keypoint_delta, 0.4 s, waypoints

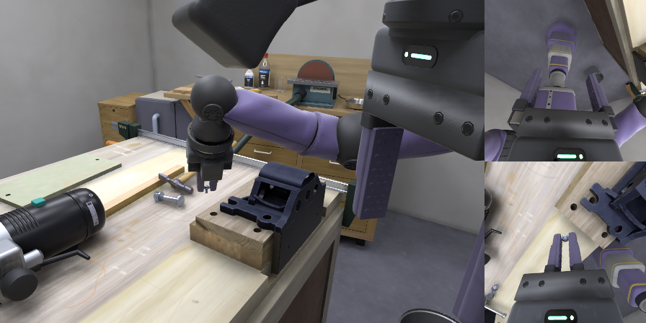R -53 260 532, -10 91 40, 97 1 23, 10. L 87 92 138, 0 100 0, -21 0 98, 68. Camera 1313, 1 38 93, 100 -3 0

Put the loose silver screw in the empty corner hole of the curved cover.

R540473557553501513544500486 L500500500500500500500500500
